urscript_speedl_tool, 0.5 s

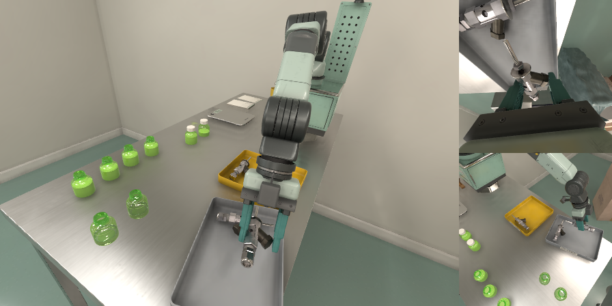R 79 341 263, -12 91 -39, 95 0 -30, 51. Camera 439, 3 52 86, 100 -7 0

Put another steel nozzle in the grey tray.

speedl(in_tool([0.046, 0.000, 0.102, 0.00, 0.00, 0.00]), a=5)
rq_move(145)
